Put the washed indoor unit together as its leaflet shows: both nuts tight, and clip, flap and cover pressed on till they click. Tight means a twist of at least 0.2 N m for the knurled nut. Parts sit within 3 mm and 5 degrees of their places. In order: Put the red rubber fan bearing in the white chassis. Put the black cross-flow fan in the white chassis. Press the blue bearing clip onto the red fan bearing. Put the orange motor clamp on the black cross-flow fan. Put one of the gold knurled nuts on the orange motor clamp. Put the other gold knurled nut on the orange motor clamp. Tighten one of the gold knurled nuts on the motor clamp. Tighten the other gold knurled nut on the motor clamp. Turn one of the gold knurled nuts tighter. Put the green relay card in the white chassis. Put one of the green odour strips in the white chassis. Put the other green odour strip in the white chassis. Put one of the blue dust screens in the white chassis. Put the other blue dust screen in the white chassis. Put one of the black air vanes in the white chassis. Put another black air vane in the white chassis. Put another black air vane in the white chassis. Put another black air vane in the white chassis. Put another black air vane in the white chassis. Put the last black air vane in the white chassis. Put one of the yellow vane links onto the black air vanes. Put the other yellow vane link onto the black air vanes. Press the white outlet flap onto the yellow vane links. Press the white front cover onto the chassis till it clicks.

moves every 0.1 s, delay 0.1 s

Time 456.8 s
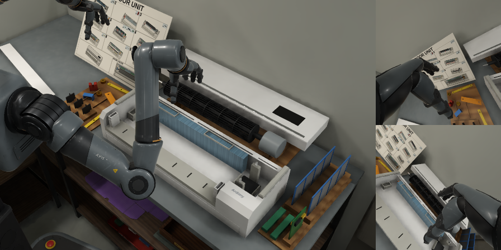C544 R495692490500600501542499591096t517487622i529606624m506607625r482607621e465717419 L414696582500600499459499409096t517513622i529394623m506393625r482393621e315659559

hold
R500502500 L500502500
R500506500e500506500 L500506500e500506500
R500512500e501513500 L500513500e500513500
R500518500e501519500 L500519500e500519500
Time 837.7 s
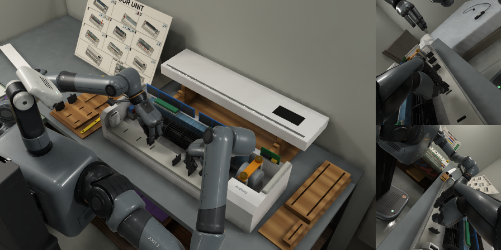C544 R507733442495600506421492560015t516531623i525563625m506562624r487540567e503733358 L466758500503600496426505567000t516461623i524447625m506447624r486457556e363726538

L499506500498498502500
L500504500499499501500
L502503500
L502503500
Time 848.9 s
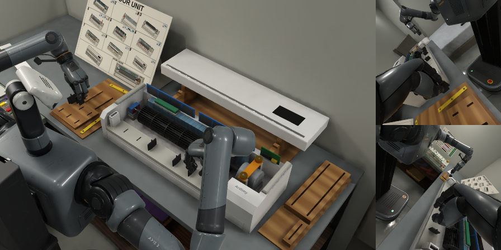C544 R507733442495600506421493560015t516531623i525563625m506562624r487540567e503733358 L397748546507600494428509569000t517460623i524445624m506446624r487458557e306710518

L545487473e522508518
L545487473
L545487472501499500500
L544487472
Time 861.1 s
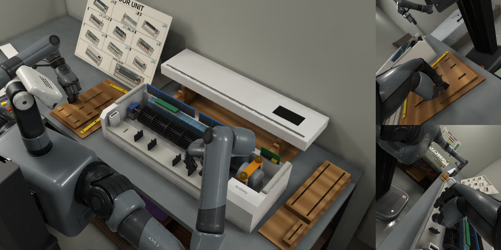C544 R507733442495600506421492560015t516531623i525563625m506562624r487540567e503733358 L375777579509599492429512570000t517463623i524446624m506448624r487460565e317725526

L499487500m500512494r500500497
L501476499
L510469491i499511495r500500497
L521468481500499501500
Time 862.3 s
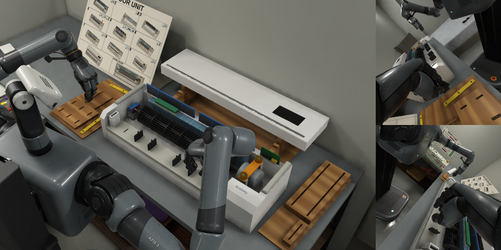C544 R507733442495600506421492560015t516531623i525563625m506562624r487540567e503733358 L404751554507600494428509569000t517462623i524446624m506448624r487458556e315717525

L539481467500499500500
L538480467500499500500
L538480466501500500500
L538482466501500500500
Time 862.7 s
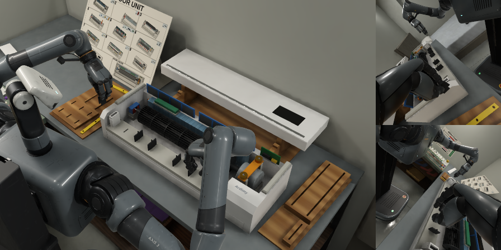C544 R507733442495600506421493560015t516531623i525563625m506562624r487540567e503733358 L421742539506600495427508568000t517462623i524446624m506448624r487458556e323716530

L538490467501499500500
L536502470e525501510
L524524480500499500500
L510543491
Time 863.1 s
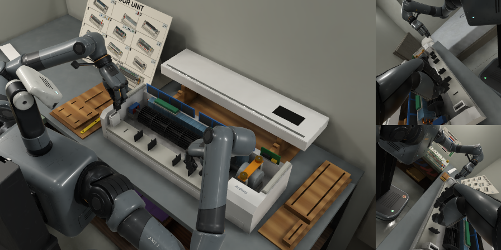C544 R507733442495600506421492560015t516531623i525563625m506562624r487540567e503733358 L437738525505600497427506568000t517462623i524446624m506448624r487458556e335717536

L502546498
L499538501501500499500
L499523501
L500508500
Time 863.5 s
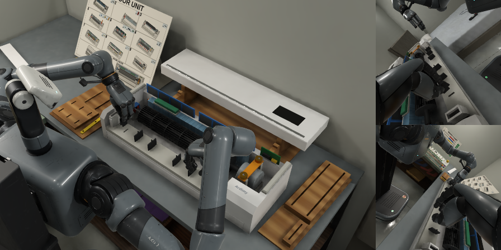C544 R507733442495600506421492560015t516531623i525563625m506562624r487540567e503733358 L440756522505600497426506567000t517462623i524446624m506448624r487458556e335724535

hold
L500500500
hold
hold
L500500500
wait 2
L499502500501502500500
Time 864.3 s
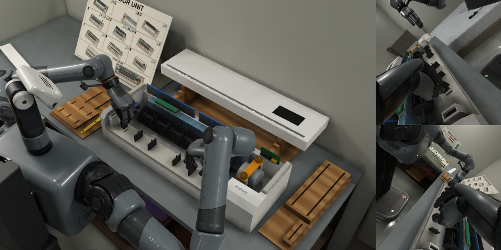C544 R507733442495600506421492560015t516531623i525563625m506562624r487540567e503733358 L440758522505600497426506568000t517462623i524446624m506448624r487458556e335725535

L498505500503504500500
L498505500504505500500
L498505500503505500500
L499504500
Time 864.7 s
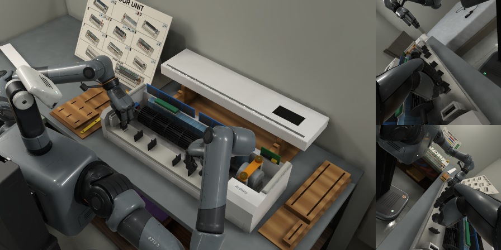C544 R507733442495600506421492560015t516531623i525563625m506562624r487540567e503733358 L439760522505600501430503571000t517462623i524446624m506448624r487458556e335725535

L501503500501501500500
L502503500
L502503500
L501503500
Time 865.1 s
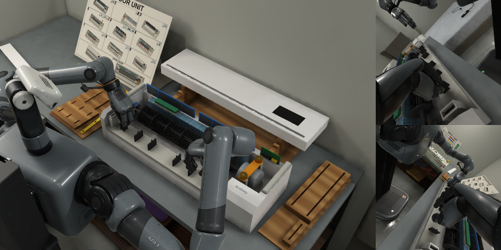C544 R507733442495600506421492560015t516531623i525563625m506562624r487540567e503733358 L440761522505600502432502573000t517462623i524446624m506448624r487458556e336726535

L501502500t502478491i499510496m500512493r500499500
L500502500
L500504500
L499508500
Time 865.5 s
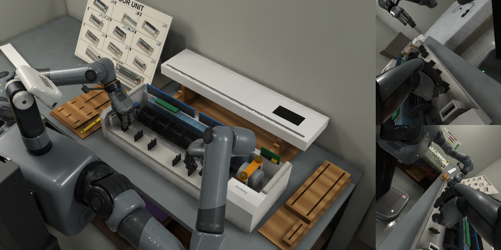C544 R507733442495600506421492560015t516531623i525563625m506562624r487540567e503733358 L440762522505600502432502573000t517462623i524446624m506448624r486457556e336726535

L499511500
L500508500
hold
hold
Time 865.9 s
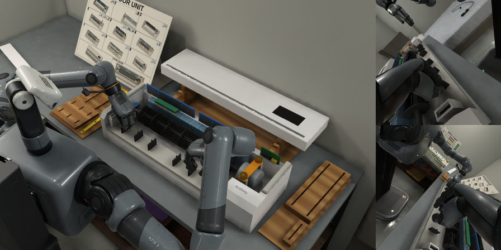C544 R507733442495600506421492560015t516531623i525563625m506562624r487540567e503733358 L440766522505600502432502573000t517462623i524446624m506448624r486457556e336728534

hold
Lt501489496i500506498m500507497
Lt499500500i500501500m500501500
Lt500501500i500499500m500499500
Lt500501500i500498500m500498500
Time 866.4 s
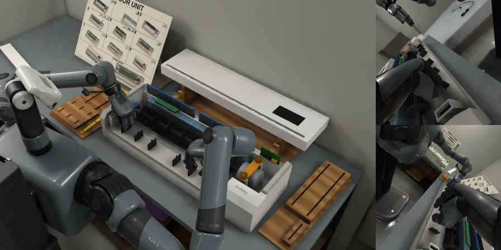C544 R507733442495600506421492560015t516531623i525563625m506562624r487540567e503733358 L440766522505600502432502573000t517463623i524445625m506448625r486457556e336728534

Lt500501500i500497500m500498500
Lt500502500i500497500m500497500
Lt500505500i500495500m500492500r500501504
Lr500503506
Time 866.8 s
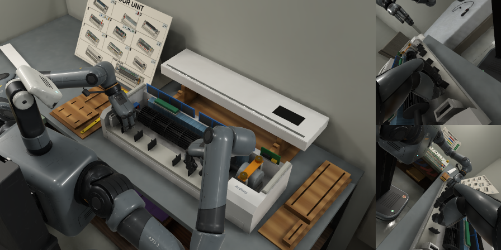C544 R507733442495600506421492560015t516531623i525563625m506562624r487540567e503733358 L440766522505600502432502573005t517465623i524442624m506445624r486457556e336728534

Lt500502500r500503507
Lr500501505
Li500499500r500500504
Lr500500503
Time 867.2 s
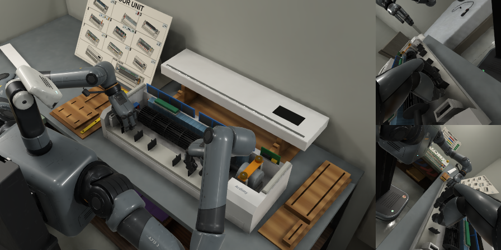C544 R507733442495600506421492560015t516531623i525563625m506562624r487540567e503733358 L440766522505600502432502573013t517468623i525438624m506438625r487460564e336728534

hold
hold
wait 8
L500495500
L500485500
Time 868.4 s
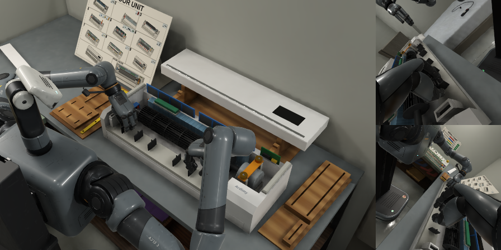C544 R507733442495600506421492560015t516531623i525563625m506562624r487540567e503733358 L440766522505600502432502573014t517468623i525438624m506438625r487460566e336728534

L500474500e501488503
L499465500e503482504
L499464500
L500470499
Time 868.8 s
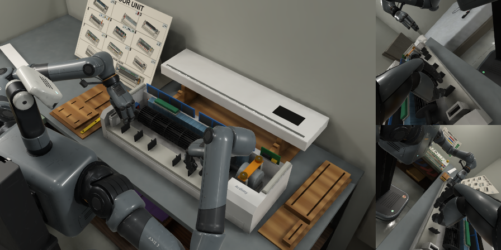C544 R507733442495600506421492560015t516531623i525563625m506562624r487540567e503733358 L440753522505600503432502573014t517468623i525438624m506438625r487460566e336723536

L500480500
L500490500
L500497500
L500499500
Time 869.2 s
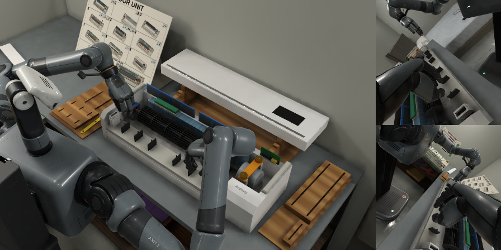C544 R507733442495600506421492560015t516531623i525563625m506562624r487540567e503733358 L440746522505600502432502573014t517468623i525438624m506438625r487460566e338719536

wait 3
Lt500502501i500498501
Lt499511503i501487503m500507494
Lt499526503i502472503m500518476
Lt500537499i503464499m500517462
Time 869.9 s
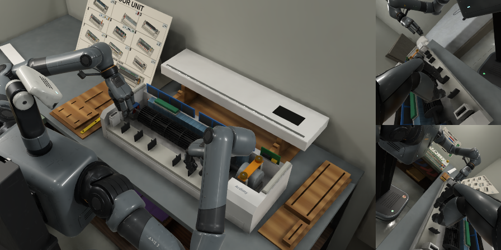C544 R507733442495600506421492560015t516531623i525563625m506562624r487540567e503733358 L440746522505600502432502573022t516475625i526430627m506443621r487460566e338719536

Lt501533496i503471496m500510463
Lm500500476
Lm500499488
Lt500504499m500500495
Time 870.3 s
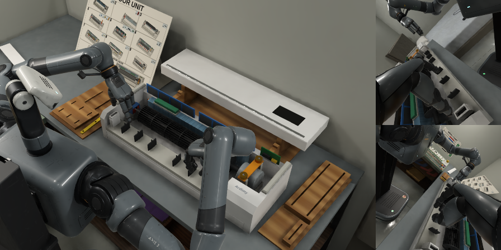C544 R507733442495600506421492560015t516531623i525563625m506562624r487540567e503733358 L440746522505600502432502573068t517511623i529396624m506456578r487460566e338719536

Lm500500498
L500495501499498500500t500495501i500505501m500500499
L499486503499493500500t500489502i499511501
L498485510499488500500t500485502i499512501
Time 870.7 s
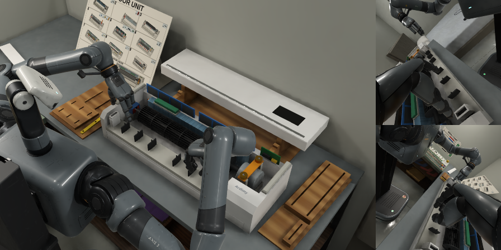C544 R507733442495600506421492560015t516531623i525563625m506562624r487540567e503733358 L440744523505600501430502571067t517511622i529399625m506456575r487460566e338719536

L495494519499485499500t500489501i499512497
L493503526498483499500i499511491
L493507530498482500500i499512485
L493508531498482500500t500499496i500510487
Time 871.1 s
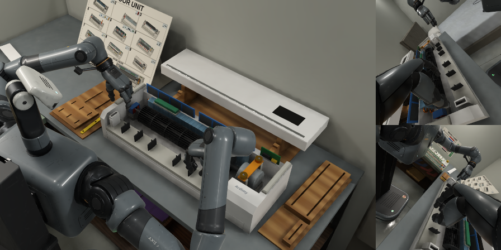C544 R507733442495600506421492560015t516531623i525563625m506562624r487540567e503733358 L438743532505600500415504553044t517497625i527416619m506456575r487460566e332717535

L493509531498482500500t500494492i499510493
L493509530499482499500t500489485i499510498
L493510531499482499500t500489486i500506499
L493509531499482500500t500491491i500505500e489494495
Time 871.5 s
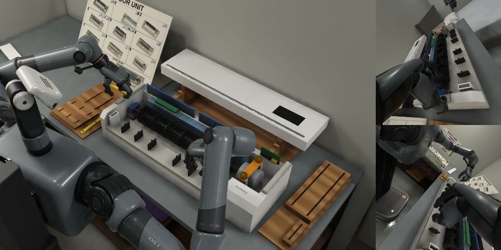C544 R507733442495600506421492560015t516531623i525563625m506562624r487540567e503733358 L435747545506600499404506527028t517488614i526429609m506456575r487460566e326717532

L493509530498482500500t500490497i500504500e490496495
L494506523499486500500t500494499
L497504511500493500500
Lt500498500
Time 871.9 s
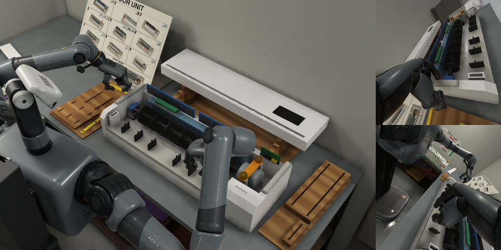C544 R507733442495600506421492560015t516531623i525563625m506562624r487540567e502733358 L432750556506600498400506505016t517478608i526434609m506456575r487460566e323715530

Lt500498500
Lt500497500
Lt500499499i500502499
L498501507500496500500t500497498i500504498m500500498r500500498
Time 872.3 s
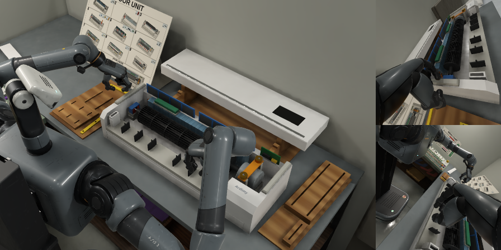C544 R507733442495600506421492560015t516531623i525563625m506562624r487540567e502733358 L432750556506600498400506504014t518475608i526434609m506456575r487460566e323715530

L496505519499489499500t500499500i500499500m500501500r500500501
L494509528498483499500i500498501m500500501r500500501
L492510531498482500500m500500501
L492509531499482500500
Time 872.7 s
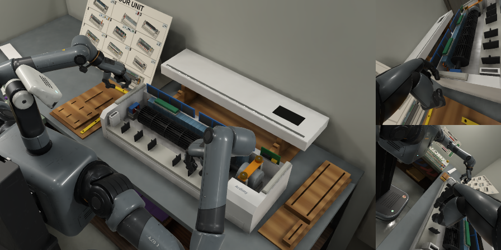C544 R507733442495600506421492560015t516531623i525563625m506562624r487540567e502733358 L430753565507600497401506486012t518474608i526434609m506456575r487460567e322716530

L493509530499482500500
L493508530498482499500
L493509531498482499500
L493510530499482500500
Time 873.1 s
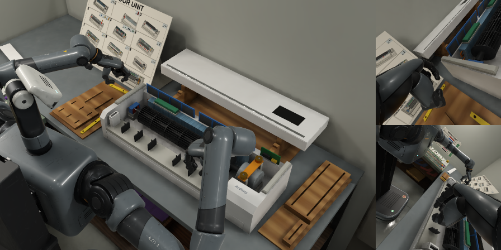C544 R507733442495600506421492560015t516531623i525563625m506562624r487540567e502733358 L427757579508600496409506459012t518474608i526434609m506456575r487460567e322717530

L493509530499482500500
L493508530499481500500
L493508530499481500500
L494509529499482499500
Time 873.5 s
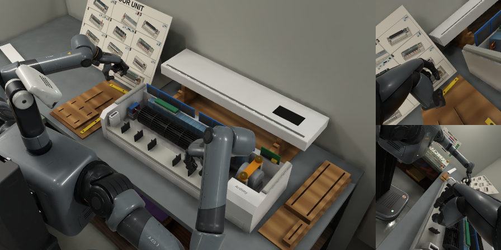C544 R507733442495600506421492560015t516531623i525563625m506562624r487540567e502733358 L424761592509600496424504435012t518474608i526434609m506456575r487460567e324719531

L494511529499482499500
L494518524499482500500e508507503
L496530515499482500500e507511502
L498536508499485500500
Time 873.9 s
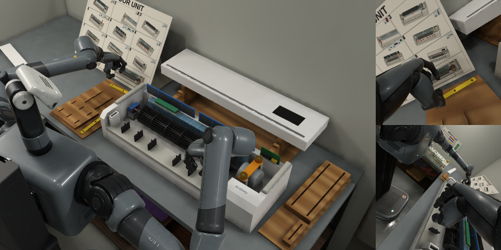C544 R507733442495600506421492560015t516531623i525563625m506562624r487540567e503733358 L422768604510599496445503417012t518474608i526434609m506456575r487460567e329723533

L500535503499490500500
L500526500500494500500
L500513499
L500504499
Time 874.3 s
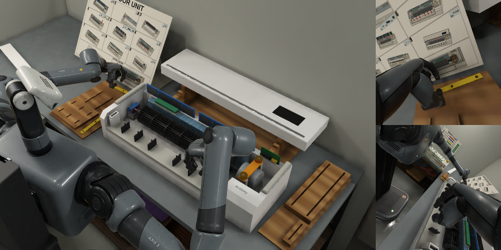C544 R507733442495600506421492560015t516531623i525563625m506562624r487540567e503733358 L421781605511599496457502410012t518474608i526434609m506456575r487460567e331729532

hold
hold
hold
L500505500
L501511500
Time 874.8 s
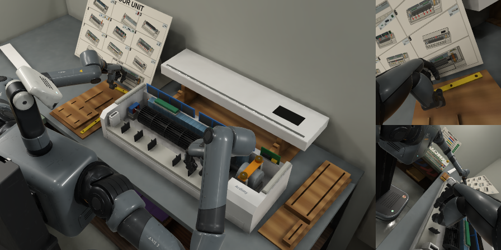C544 R507733442495600506421492560015t516531623i525563625m506562624r487540567e503733358 L422782605511599497457502410012t518474608i526434609m506456575r487460567e331730532

L501513500
L500511501
L500510500
L500509499
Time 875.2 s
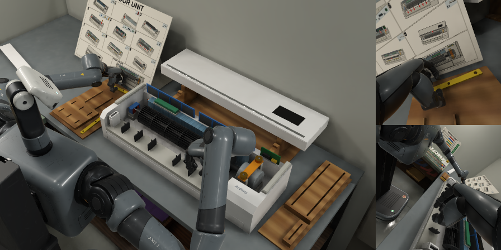C544 R507733442495600506421492560015t516531623i525563625m506562624r487540567e503733358 L422787605511599497457502410012t518474608i526434609m506456575r487460567e332732532

L500506500
L500504501
hold
hold
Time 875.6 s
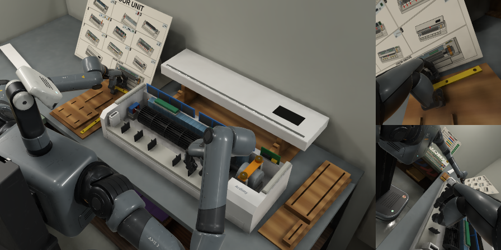C544 R507733442495600506421492560015t516531623i525563625m506562624r487540567e503733358 L422789605511599497457502410012t518474607i526434609m506456575r487460567e332733532

hold
Lt500495500i500505500
hold
Li500505500
Li500505500
Li500505500
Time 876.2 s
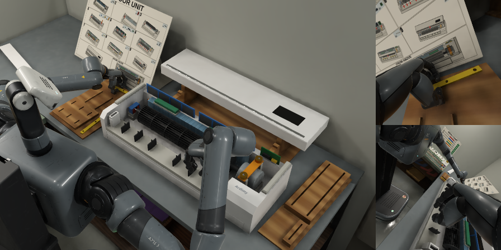C544 R507733442495600506421492560015t516531623i525563625m506562624r487540567e503733358 L422789605511599497457502410006t518470607i525439609m506456575r487460567e332733532

Lt500499501i500505500
Lt500502500i500501499
Lt500500499i500502498m500500499r500500499
Lt500497498i500504497m500500497r500500497
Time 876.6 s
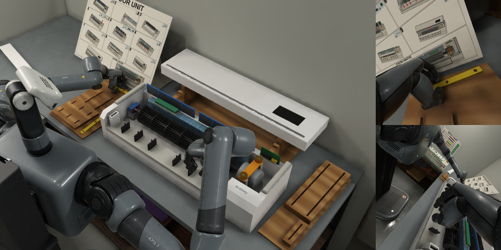C544 R507733442495600506421492560015t516531623i525563625m506562624r487540567e503733358 L422789605511599497457502410004t518470607i525443609m506456575r487460567e332733532

Lt500495498i499505497
R500494500 Lt500495499i500504498m500500497r500500497
R500483500 Lt501495499i500505498m500500497r500500497
R500472500 L499497500m500500497r500500497
